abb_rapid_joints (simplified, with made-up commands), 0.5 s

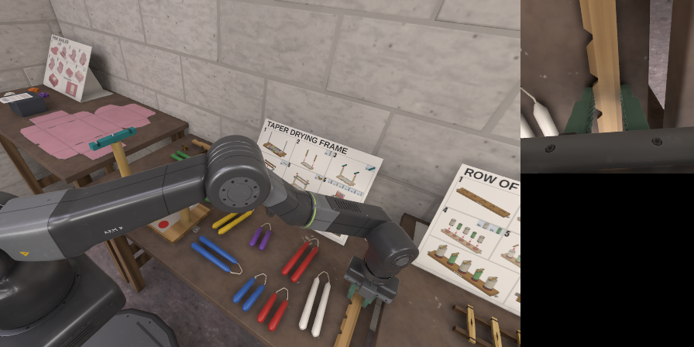R joints 47 82 27 0 72 -47, 518 -592 13, 0 0 -100, -1 -100 0, 28. Torso joints 448. Base. Camera 88 -502 649, 69 39 -61, 55 -83 8
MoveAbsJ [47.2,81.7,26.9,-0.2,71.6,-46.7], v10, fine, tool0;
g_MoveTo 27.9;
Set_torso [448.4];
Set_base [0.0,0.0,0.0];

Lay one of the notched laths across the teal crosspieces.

MoveAbsJ [47.8,76.0,30.7,4.6,75.3,-43.3], v150, fine, tool0;
g_MoveTo 0.0;
Set_base [-0.1,0.0,0.0];
